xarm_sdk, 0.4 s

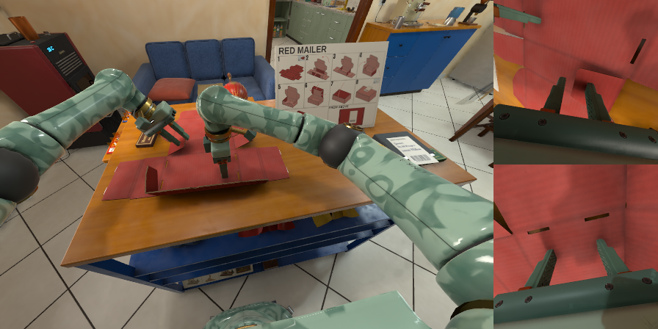R 539 -9 15, 0 0 -100, -100 4 0, 66. L 659 123 47, -2 -51 -86, 3 86 -51, 33. Base. Head -11 49. Camera 180 -15 418, 65 -13 -75, -19 -98 0
right.set_servo_cartesian([538.9, -9.5, 14.7, -179.9, 0.2, -92.4])
right.set_gripper_position(512)
left.set_servo_cartesian([659.0, 123.4, 47.0, -149.4, -0.3, 177.7])
left.set_gripper_position(252)
base.move(0.0, 0.0, 0.0)
head.move(-10.9, 48.7)

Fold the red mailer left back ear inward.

right.set_servo_cartesian([539.4, -9.3, -0.7, -179.9, 0.3, -92.5])
left.set_servo_cartesian([660.6, 117.8, 32.4, -149.5, -0.3, 177.7])
base.move(0.0, 0.1, 0.0)
